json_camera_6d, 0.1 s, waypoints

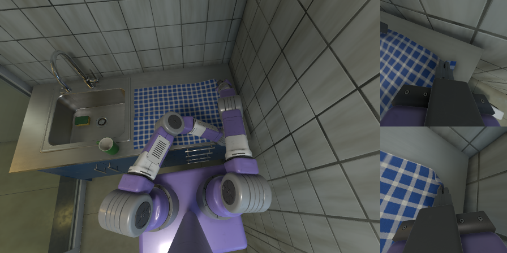R 216 -293 1151, 6 -41 91, 71 -62 -33, 2. L 269 11 1023, 47 -18 87, 47 88 -7, 3. Camera 974, 0 -41 -91
{"right": {"position": [0.216, -0.293, 1.151], "rotation": [-0.698, -0.668, -0.258, 0.713, -0.620, -0.327], "gripper": 0.002}, "left": {"position": [0.269, 0.011, 1.023], "rotation": [0.751, -0.436, -0.496, 0.468, 0.881, -0.067], "gripper": 0.003}}

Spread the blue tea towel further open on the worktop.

{"right": {"position": [0.224, -0.298, 1.160], "rotation": [-0.707, -0.632, -0.318, 0.704, -0.585, -0.403], "gripper": 0.002}, "left": {"position": [0.278, 0.007, 1.036], "rotation": [0.750, -0.438, -0.496, 0.469, 0.881, -0.068], "gripper": 0.003}}
